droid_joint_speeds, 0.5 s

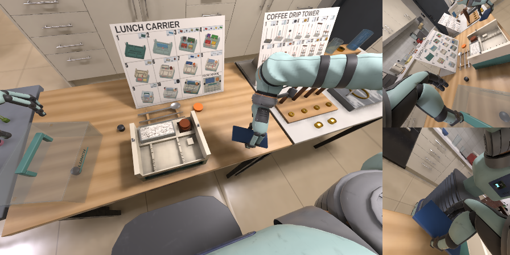R joints 86 94 -87 124 156 -95 -84, 321 -294 105, 1 0 -100, -87 49 -1, 51, tips 12 6 105, 18 69 106, 3 70 105. L joints 135 106 -123 124 126 -49 -1, 449 282 213, 0 0 -100, -67 74 0, 61, tips 13 -3 104, 18 -76 105, 3 -76 106. Torso joints 172. Base. Camera 178 -23 511, 47 -19 -86, -28 -96 6

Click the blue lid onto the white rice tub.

[0.05, 0.01, 0.09, 0.06, -0.02, 0.46, 0.47, 0.55, 0.000, 0.000, 0.000, 0.000, 0.000, 0.000, 0.000, 0.000, 0.000, 0.00, 0.00, 0.00, 0.00, 0.00, 0.00, 0.00, 0.25, 0.000, 0.000, 0.000, 0.000, 0.000, 0.000, 0.000, 0.000, 0.000, 0.000, 0.000, 0.000, 0.000]
